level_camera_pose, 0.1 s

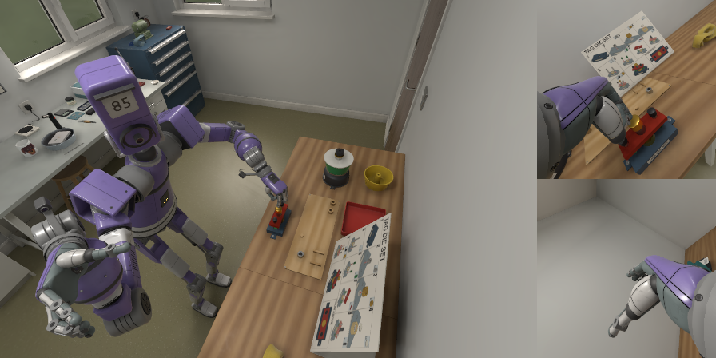R -277 381 170, 98 -16 -14, -15 -8 -99, 96, tips 15 -12 123, 21 106 124, 4 106 125, -13 107 122. L -21 890 703, 10 97 -21, -76 21 62, 0, tips 21 -44 80, 17 -48 124, 6 -44 75, -10 -40 66. Base. Camera 1009, -5 72 69, 100 7 0
R431595292598484486485492401096t500500500i500500500m500500500r500500500 L495722426510597479424521562000t500500500i500500500m500500500r500500500 B500500500

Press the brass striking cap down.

L495725426510597479424521562000t501500500m500501501
